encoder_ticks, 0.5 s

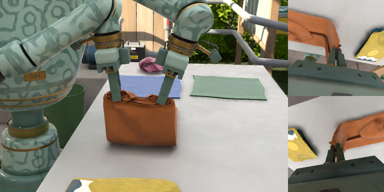R joints 46 -17 -60 88 149 148 138, 360 143 962, 9 11 -99, -82 58 -1, 7. L joints 53 46 -49 101 125 -123 -38, 432 228 962, -18 -25 -95, 81 -58 0, 7. Torso joints 375. Base. Camera 1168 -238 1269, -82 46 -33, 49 87 0
2576,1857,1370,3055,3739,3729,3619,7,2655,2571,1487,3194,3466,646,1620,7,375,0,0,2048

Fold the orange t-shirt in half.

2575,1856,1367,3055,3736,3729,3621,5,2655,2571,1487,3194,3466,646,1620,4,375,-47,33,2048
